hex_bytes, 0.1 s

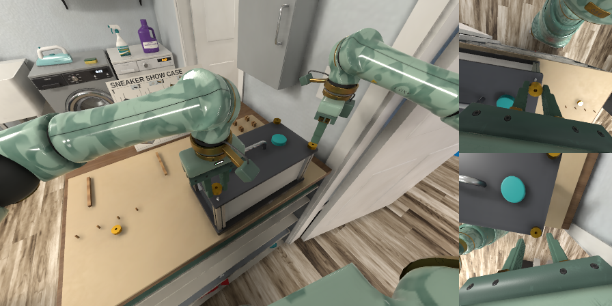R 257 318 400, 0 100 0, 55 0 84, 44. L -29 331 224, 0 100 0, -87 0 -49, 26. Base. Head -20 45. Camera 1417, 0 70 71, 100 0 0

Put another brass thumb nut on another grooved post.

80080080080080080099F8057FB81E800800800FFF800800800800800
